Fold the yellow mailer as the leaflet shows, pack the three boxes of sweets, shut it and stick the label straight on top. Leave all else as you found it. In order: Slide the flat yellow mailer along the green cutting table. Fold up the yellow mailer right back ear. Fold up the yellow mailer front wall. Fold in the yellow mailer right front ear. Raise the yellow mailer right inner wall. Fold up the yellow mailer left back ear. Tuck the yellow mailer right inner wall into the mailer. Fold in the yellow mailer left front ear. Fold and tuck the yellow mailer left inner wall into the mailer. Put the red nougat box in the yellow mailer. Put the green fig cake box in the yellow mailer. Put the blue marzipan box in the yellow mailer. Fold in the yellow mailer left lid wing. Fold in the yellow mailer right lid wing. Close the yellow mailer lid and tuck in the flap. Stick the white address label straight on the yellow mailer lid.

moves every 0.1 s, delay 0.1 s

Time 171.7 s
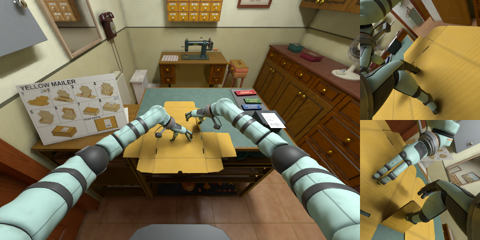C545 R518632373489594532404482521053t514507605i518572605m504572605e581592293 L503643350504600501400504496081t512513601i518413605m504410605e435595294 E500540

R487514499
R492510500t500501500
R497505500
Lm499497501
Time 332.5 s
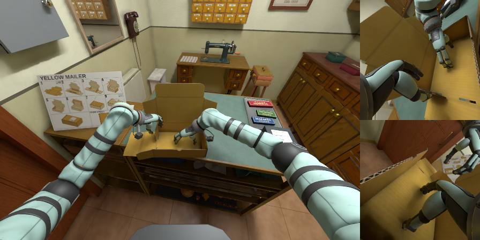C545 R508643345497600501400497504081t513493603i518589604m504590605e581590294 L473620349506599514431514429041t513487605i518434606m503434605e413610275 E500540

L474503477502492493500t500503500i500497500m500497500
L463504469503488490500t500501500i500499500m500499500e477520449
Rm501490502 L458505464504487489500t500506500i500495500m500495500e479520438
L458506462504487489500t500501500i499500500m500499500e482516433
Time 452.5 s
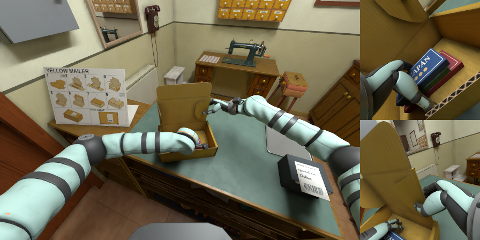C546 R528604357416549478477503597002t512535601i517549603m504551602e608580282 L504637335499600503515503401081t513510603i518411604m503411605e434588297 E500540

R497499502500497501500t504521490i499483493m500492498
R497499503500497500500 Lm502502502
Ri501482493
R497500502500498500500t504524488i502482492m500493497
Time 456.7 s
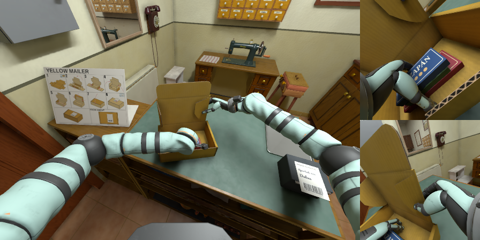C546 R527604359417548474471502596001t510534603i515547604m505547603e605582284 L504637335499600503515503401081t513510603i518411604m503411605e434588297 E500540

hold
R497501500 Lm502504502
hold
Rt503526486i501484492m499490493
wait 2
Lm501504503
Ri500485493m498489493 Lt501495501
hold
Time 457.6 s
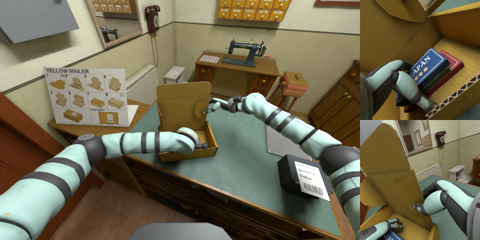C546 R527604359417548473471502596001t511533603i517546603m506547602e605582284 L504637335499600503515503401081t513510603i518411604m504411605e434588297 E500540

hold
Ri498487494m499490494
R496500501
Rt502524488i498488495m500491495
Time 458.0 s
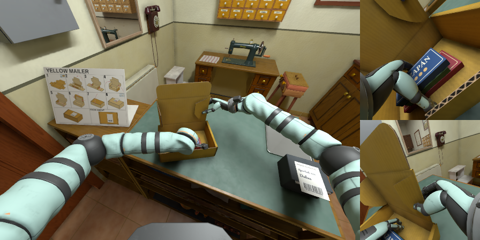C546 R527604359417548473471502596001t511533603i518547604m503546602e605582284 L504637335499600503515503401081t513510603i518411604m503411605e434588297 E500540

Rt502522490m501492496
R497501500t501515494i500492497m501495497
R498501500t500504499i500498499m500499499
Rt500499500i499500500m499500500 L498508499
R499500500501501500500i499501500m499501500 L499502500m502505502
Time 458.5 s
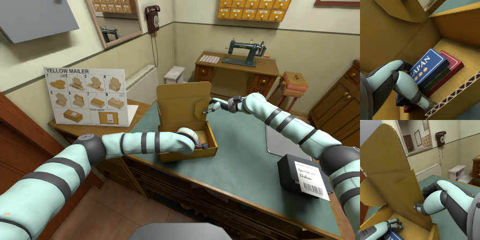C546 R528604359417548473471502596002t511533603i518547604m503547602e605582284 L504637335499600503515503401081t513510603i518411604m503411605e434588297 E500540

R500500499 L499492500
Rt500500499i500501500m500501500 L500478500497501499500t500499501
R501499498t499498499i500503499m500504500 L501464499499502500500t499503500i500501500m500500499
R502499497t500491500i501509500m500510502 L500459498502504504500m499497498
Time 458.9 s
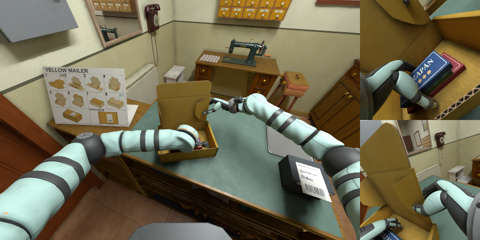C546 R528604357416548474471501596006t511530604i517549604m502548602e607582281 L505633334500600501514501401080t514505604i518411604m505415607e434585296 E500540

R502499497m501508502e501497500 L500460498504505507500t499502500m498497498
R503499498t501488501i501511501m501510503e501497500 L500464498506507510500
R505499499500501500500t502491501i500505501 L500469499508509512500t500499501i500501501m499501500
R507499500t502489500i500505501m501507501 L499477498509510512500m500501500
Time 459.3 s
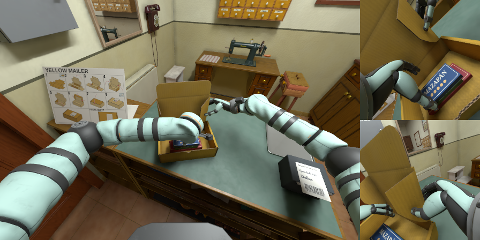C546 R529604357416549475471501596025t511521604i518558605m503557604e608581281 L505616334490599507506508400081t513509604i518413604m504413605e435576300 E500540

R507499499t502492500m501504500 L499484497510510513500t500498501i500502501m500502500
R508499499t500496500i500504500m500504500 L499487497510509513500
R511497500t500499500i500504500m500503500 L499488497509509513500t500498500i500502500m500499500
R518495502i500504500m500504500 L499489497509509513500t500493502i500503501m500501501
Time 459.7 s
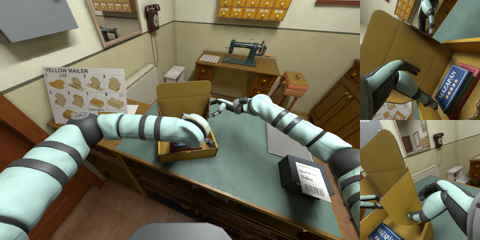C546 R533604357416549475472501596041t513511604i518563605m503564605e609581280 L504608334473593524488522403081t513507604i518414605m503414605e438571302 E500540

R525491504500500499500t500499500i500504500m500504500 L499490497509509513500t500497500i500501500m500503500
R529483508501502497500 L499490497509510513500t500496501i500503501m500503500
R525475512503504493500t500498500i500502500m500502500 L498489497509510513500t500503499i500498499m500499499
R513468515505506489500 L497490497509509512500t500500499i500500499m500502500e501488502
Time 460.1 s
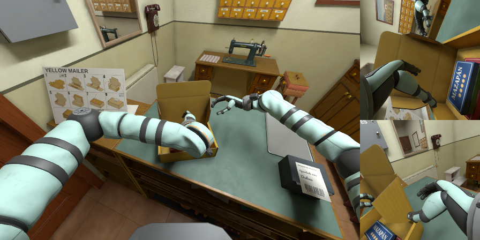C546 R544600360417550477473501596046t513510604i518568605m503568605e612579278 L504603334460582542469531410074t513503605i518418606m503416605e439567303 E500540

R503464516506507486500t500498500i500502500m500502500 L498490498509509512500t500499499i500499499m500503500
R498462517507508484500 L498492500509510513500i500499499
R497462518507509484500i500502500m500502500 L497494501509510513500t500499499i500497498m500503500
R497462518506509485500 L497494501509509513500i500497498
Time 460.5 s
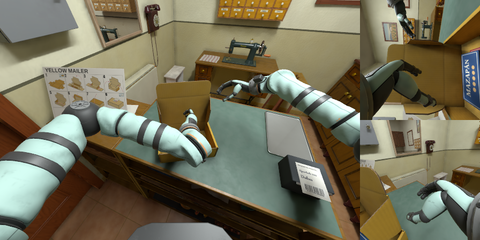C546 R548586368427567490483497598049t513508604i518570605m503570605e613564282 L503599334453566558450535421070t513502605i517421607m503419605e440562303 E500540

R492463515506508486500t500498500i500502500m500502500 L497494501509509513500t500499500i500495498m500501500
R482464509505506489500m500501500 L497494502509510512500t500491501i500497499m500503500e500481501
R470467503503503493500t500498500i500502500m500502500 L497495502509510512500t500498500i500495498m500502500e502481500
R458474497m500501500 L497495501509509513500i501497498e502483500
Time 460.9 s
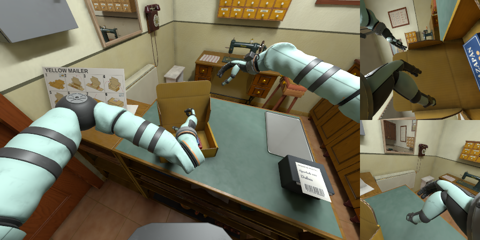C546 R544571375441581504493491599052t513507604i518572605m503572605e608550287 L502596336452547574432533434067t513500604i517420607m503421605e439556304 E500540

R450484493t500498500m500502500 L497494502509509513500t500501500i501501498m500502500e502482500
R447494491m500501500 L497494502509510512500t500497500i500498499m500501500e500481500
R447500490e475492514 L496494502509510513500t500488500i500499500m500504500e501481499
R451503490 L496494502510509513500t500499500i500497499m500501500e504481498
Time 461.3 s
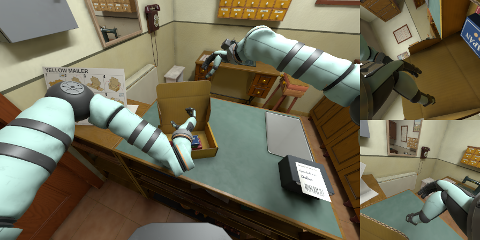C546 R524564373444582505494490599055t513505604i518573605m503574605e599544293 L501594338456527586418527450063t513498605i518421606m503423605e440548304 E500540

R459503491 L497494502510509512500t500501500i500502499m500502500e504481498
R471503493 L499494503509509512500i500507499
R482503495 L500494505508509513500t500501500m500502500
R492500497 L504492509509510513500t500495500i500497500m500502500
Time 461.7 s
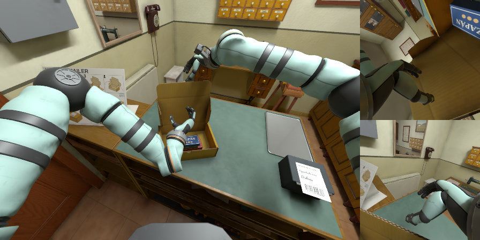C546 R507566370444582505494490599056t513505604i518573605m503574605e590542297 L501591340466505594407516466059t513495605i518422606m503425605e442541303 E500540

L508492511509510513500t500486499i500501501m500505499
L510492513509509513500t500499500i500503500m500501500e519479494
L509492513508508511500i500504499m500501500e518482494
L507493509506507509500i500497499e508491497
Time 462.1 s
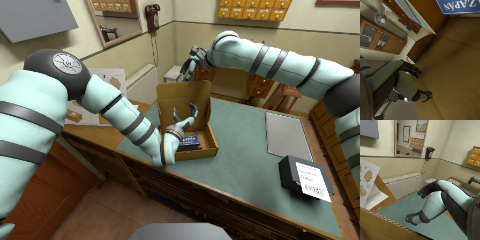C546 R505567370444582505494490599056t513505604i518573605m503574605e589542298 L504588345481487597402500481048t513487604i518424606m504429605e447532301 E500540

L504496505504504506500i500502499
L500496503
hold
hold
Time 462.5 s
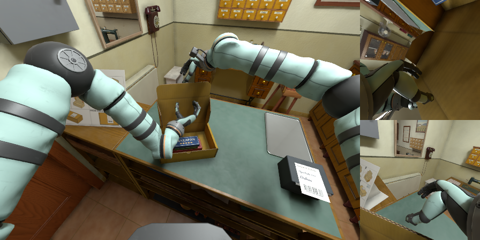C546 R505568370443582505494490599056t513505604i518573605m503574605e589542298 L507587349489479597401491487053t513493605i518427605m504428605e449530300 E500540

hold
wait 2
R499498497 L499498497500501500500
hold
L499499498500500500500
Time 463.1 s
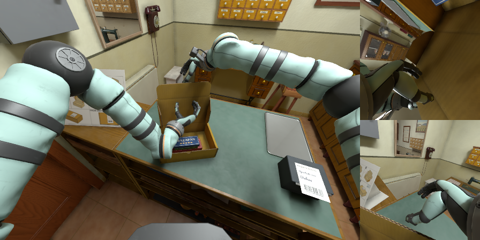C546 R505567370443582505494490599056t513505604i518573605m503574605e589542298 L507587348490479597401491488053t513493605i517428605m504428605e449529300 E500540

L500499498
hold
hold
Le484512504
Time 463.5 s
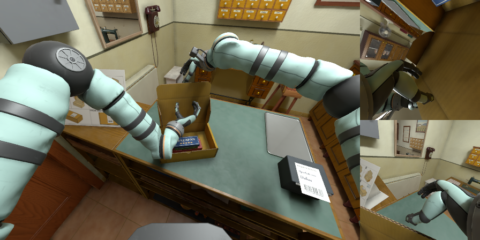C546 R505567370443582505494490599056t513505604i518573605m503574605e589542298 L507587348490479597401491488053t513493605i517428605m504428605e449529300 E500540

Le462531509
Le454543508
Le456546503
R499497498 Le461549498
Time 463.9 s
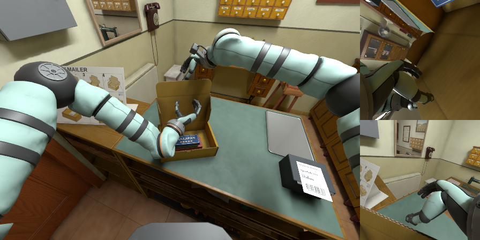C546 R505566369444582505494490599056t513505604i518573605m503574605e589542297 L507585347489480597401491487053t513493605i517428605m504428605e436539302 E500540

L499498498e466554494
Le472556490
Le477558485
L499499500e484559481
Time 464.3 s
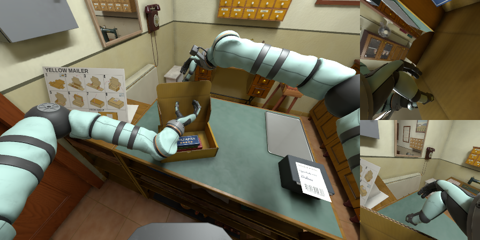C546 R505566369444582505494490599056t513505604i518573605m503574605e589542298 L507586348490480597401491488053t513493605i517428605m504428605e421562300 E500540

Le490559478
Le497558474
Le504558471
Le510552470
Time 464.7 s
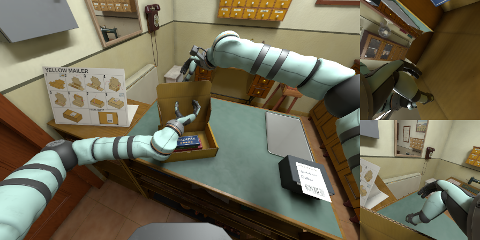C546 R505567369444582505494490599056t513505604i518573605m503574605e589542297 L507586348490480597401491488053t513493605i517428605m504428605e417588291 E500540

L499499499e509533480
hold
hold
hold
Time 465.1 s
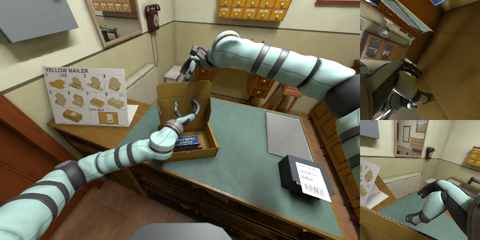C546 R505567369444582505494490599056t513505604i518573605m503574605e589542298 L506586348490479597401491488053t513493605i517428605m504428605e419603282 E500540

hold
R500500498499501500500 L499498504
R500501497497502500500 L498498509
R500501494 L499498508500501500500
R501500492 L499499505
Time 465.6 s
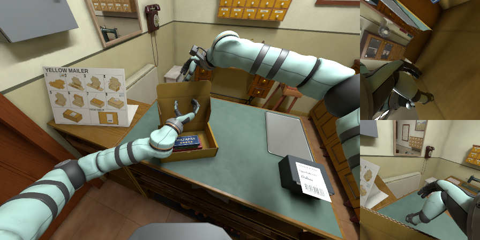C546 R505567369444582504495492600056t513505604i518573605m503574605e589542298 L506586350490479597401492488053t513493605i517428605m504428605e419602283 E500540

R501500489499499499500 L499500502
R501499486498498498500 L500500500
R501500484498498498500t499499500 L500501499
R500502483498497497500 L500502498
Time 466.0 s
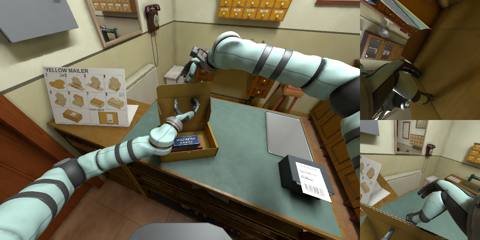C546 R505568365445583502494494600054t513507604i518573605m503574605e591541297 L506586352491479597401492489053t512494605i517428605m504428605e419601283 E500540

R500505482498497497500t499496500 L500503498i501500501
R500507482498496496500 L499503499t503499500
R500511482497496496500t499494500 L499503499t504499500
R499514483496496496500 L499503499i502500500
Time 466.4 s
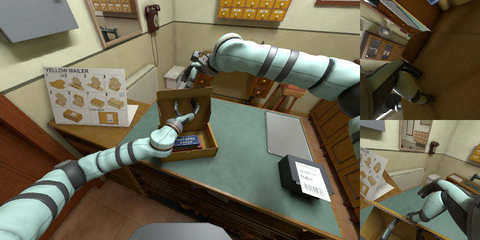C546 R506570358449586497489497599051t513509605i518573605m503574605e593540296 L506587351491479597401492489053t511494604i517428605m504428605e419602283 E500540

R499515486495495495500t498492500 L499503500t504499500i502500500
R498515490494495495500t498491499 L499502500
R498514494495497496500t498490499 L499502500t504499500
R499512495497498497500t498489499 L499501500t504499500
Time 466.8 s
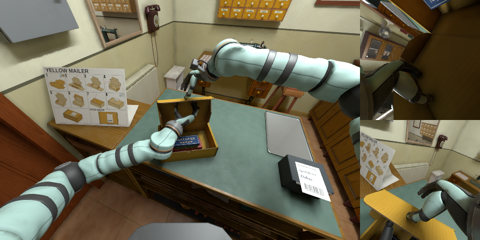C546 R506575352455588487483506598052t514509605i518573605m503574605e593540296 L506589350491479597401492489053t511494604i518428606m504428605e419603282 E500540

R499507496t497490499 Lt505499500
R499502498t497491499 L500498499
R499495503502501501500 L501496491501500499500
R499487508503502503500t497496500 L502493481501500498500
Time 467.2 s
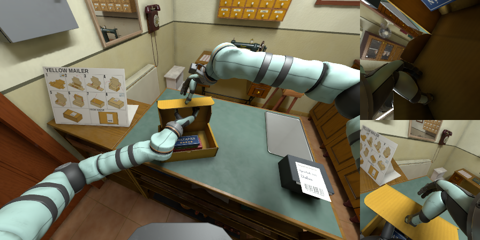C546 R506579351457589484482509598059t514502604i518573605m503574605e593541296 L506589349491479597401492489053t513493604i519428606m504428605e419604282 E500540

R499480517503502505500t497501500 L505481470503501494500t499500500i499500499
R498476526502502505500t497504501 L507468465506503491500t497501500
R498480525500502504500t498505501 L505457474506503491500i499500500e506499503
R498487519499501502500t501506501 L502453487504502493500e507489512
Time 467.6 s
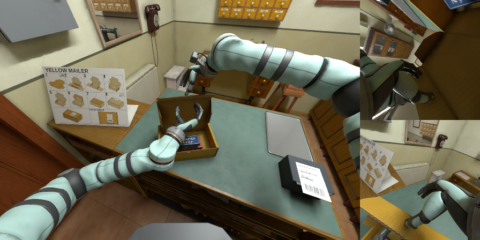C546 R505571358452587488484505599062t511498604i518573605m503574605e590540297 L508581338491475597400500491052t515493604i518428605m504428605e420608278 E500540

R498493510499500501500t502505500 L501460497e506486514
R499497503 L500471503501500499500e504486513
L500484502
L500494500
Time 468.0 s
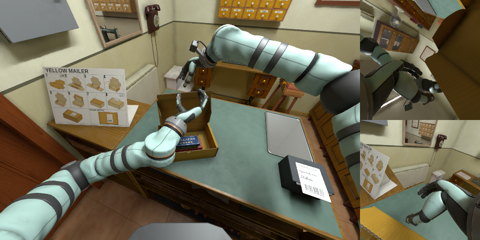C546 R505568364450585486484507598056t512504604i518573605m503574605e587540298 L509565336491473596401507493053t513494604i518428605m504428605e423603283 E500540

hold
hold
L498499504
L497498511
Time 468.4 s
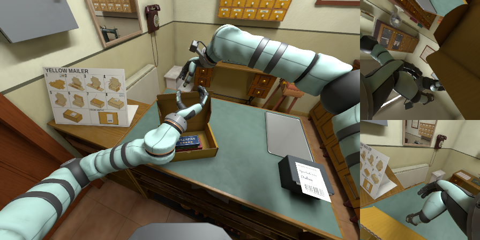C546 R505568364450586486484507599056t512505604i518573605m503574605e587540298 L509564336491472596401507493053t513494604i518428605m504428605e423602284 E500540

L497498518
L496500521500499500500
R500499496 L497504517
R500499494501500499500 L499509509
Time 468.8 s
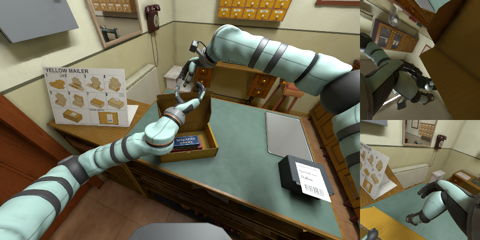C546 R505568364450586486484507599056t512505604i518573605m503574605e587540298 L508564344490472596401507492053t513494604i518428605m504428605e422600285 E500540

R500501492501500498500 L499511501
R500502489500499498500 L500511496
R501505488498499497500 L500513494
R501509489497499496500 L500514494
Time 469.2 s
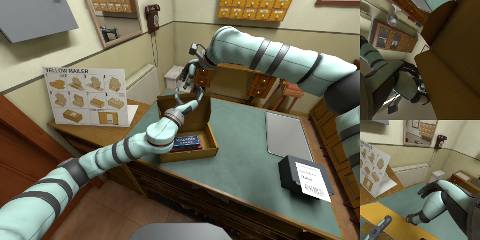C546 R505569361452587487484506599056t512505604i518573605m503574605e588540298 L508568346490472596401507492053t512493604i517428605m504428605e421602284 E500540

R500511489497498496500 L500514495t502500501
R500513489496498496500 L500515496i501500500
R500513490495498496500 L500515496
R499512491495498496500 L500515497t503500500e498505494
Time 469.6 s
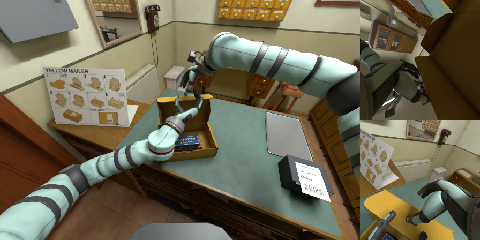C546 R505575356457589482482512598056t512505604i518573605m503574605e589540298 L508575344490473596401507492053t511494605i517428605m504428605e421606280 E500540

R499511493495499497500 L500514498
R500509495496499497500 L500514498t502496500i500503500m500502500
R501505496497499498500 L500511499t502491500i500507500m500503500
R500502497 L500507500i500506500
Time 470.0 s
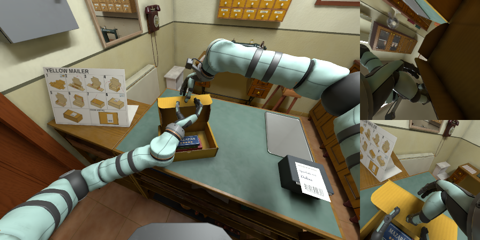C546 R505580353462589474481520596056t512505604i518573605m503574605e587541299 L508581343490473596401507492052t512493605i517428605m504428605e421609278 E500540

R500501498 Lt501495500i500503500m500501500
L499500499t501499500i501500500m500499500
Lt501502500i501498500
Lt501503500
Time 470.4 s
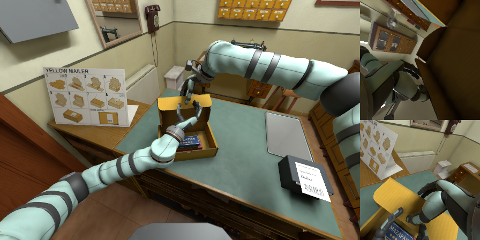C546 R506581352463589473481521596056t512505604i518573605m503574605e587542299 L508583343490473596401507492044t512487605i517432605m504430605e421610277 E500540

Lt501503500i500498500m500499500
R499500500499500499500 Lt501503500
R499502500498500499500 Lt501503500m500499500
R499504501497500500500
R499507502496499500500 L500499498i501499500
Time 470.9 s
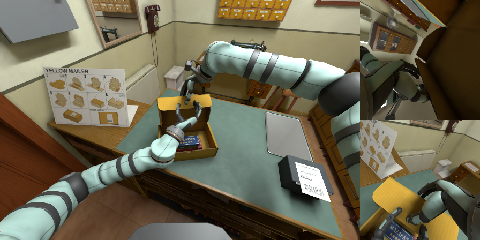C546 R505582353464589471481523595056t512505604i518573605m503574605e587542299 L508583343490473596401507492048t511490605i517430605m504429605e421610276 E500540

R499508502496499499500 L499499493
R499507501496499499500 L496499486t501502500
R499505500496499499500 L490498477498501500500m500499500
R499504499 L483498471495501500500t501503500i500498500
